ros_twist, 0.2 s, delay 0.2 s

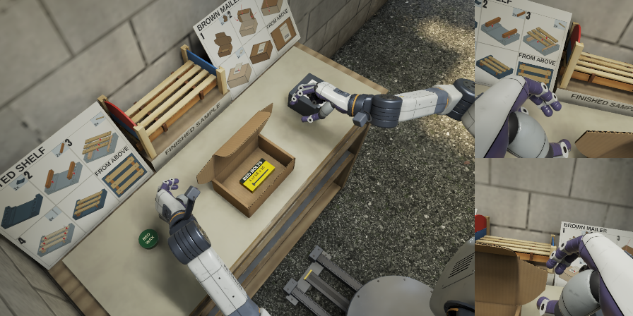R 655 -74 251, 55 46 -70, 83 -22 51, 40, tips 15 20 124, 24 75 126, 6 75 125, -10 40 66, -21 40 59. L 751 294 203, 29 -71 -64, -92 -38 0, 40, tips 15 -19 124, 24 -74 125, 6 -74 125, -10 -40 66, -22 -39 60. Camera 322 485 1077, 38 -34 -86, -74 -67 -6

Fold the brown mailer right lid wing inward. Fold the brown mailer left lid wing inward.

right_twist: {linear: {x: 0.124, y: -0.043, z: -0.055}, angular: {x: 0.45, y: 0.48, z: -0.02}}
right_gripper: {position: 0.040}
right_thumb: {thumb_x: 0.000, thumb_y: 0.000, thumb_z: 0.000}
right_index: {index_x: 0.000, index_y: 0.000, index_z: 0.000}
right_middle: {middle_x: 0.000, middle_y: 0.000, middle_z: 0.000}
right_ring: {ring_x: 0.000, ring_y: 0.000, ring_z: 0.000}
right_little: {little_x: 0.000, little_y: 0.000, little_z: 0.000}
left_twist: {linear: {x: 0.000, y: 0.000, z: 0.000}, angular: {x: 0.00, y: 0.00, z: 0.00}}
left_gripper: {position: 0.040}
left_thumb: {thumb_x: 0.000, thumb_y: 0.000, thumb_z: 0.000}
left_index: {index_x: 0.000, index_y: 0.000, index_z: 0.000}
left_middle: {middle_x: 0.000, middle_y: 0.000, middle_z: 0.000}
left_ring: {ring_x: 0.000, ring_y: 0.000, ring_z: 0.000}
left_little: {little_x: 0.000, little_y: 0.000, little_z: 0.000}
